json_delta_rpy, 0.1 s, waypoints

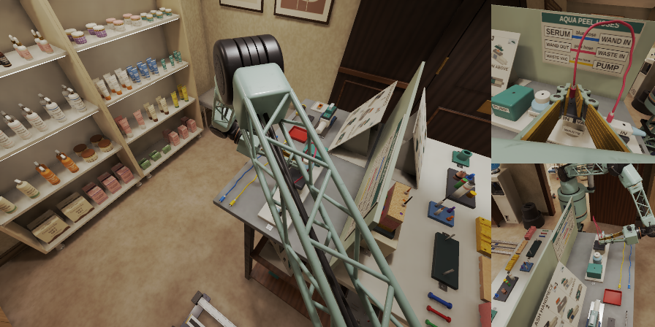R 644 421 162, 18 -95 -26, -98 -19 -1, 13. Base. Camera 45 255 808, 55 38 -74, 57 -82 0

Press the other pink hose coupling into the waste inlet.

{"arm": {"position": {"x": 0.6, "y": -4.0, "z": -2.9}, "rotation": {"roll": 0.3, "pitch": 0.2, "yaw": -0.4}, "grip": 0.00}, "base": {"forward": 0.0, "left": 0.3, "turn_left": 0.0}}
